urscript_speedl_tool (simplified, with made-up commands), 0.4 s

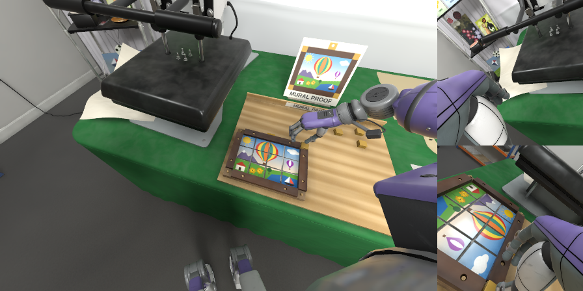R 301 459 328, -5 100 1, -95 -5 30, 32, tips 15 23 124, 24 70 125, 6 70 125, -10 40 66. L -303 112 120, 0 100 0, 28 0 -96, 96, tips 15 12 123, 21 -106 124, 4 -106 125, -13 -107 122. Base. Head -16 57. Camera 519, 0 84 55, 100 0 0

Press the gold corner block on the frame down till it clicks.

right: speedl(in_tool([-0.001, -0.001, 0.023, 0.00, 0.00, 0.00]), a=5)
right: rq_move(169)
right: set_thumb([0.000, 0.000, 0.000])
right: set_index([0.000, 0.000, 0.000])
right: set_middle([0.000, 0.000, 0.000])
right: set_ring([0.000, 0.000, 0.000])
left: speedl(in_tool([0.000, 0.000, 0.000, 0.00, 0.00, 0.00]), a=5)
left: rq_move(0)
left: set_thumb([0.000, 0.000, 0.000])
left: set_index([0.000, 0.000, 0.000])
left: set_middle([0.000, 0.000, 0.000])
left: set_ring([0.000, 0.000, 0.000])
set_base([0.000, 0.000, 0.000])
set_head([0.00, 0.00])
